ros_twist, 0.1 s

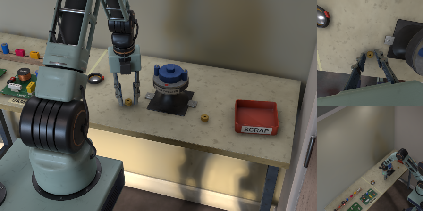R 511 50 30, -1 0 -100, 39 -92 0, 36. Base. Camera -527 -402 944, 72 24 -64, 30 -95 -2

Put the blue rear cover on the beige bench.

twist: {linear: {x: -0.005, y: -0.002, z: 0.110}, angular: {x: 0.00, y: 0.00, z: 0.00}}
gripper: {position: 0.045}
cmd_vel: {linear: {x: 0.000, y: 0.000}, angular: {z: 0.00}}
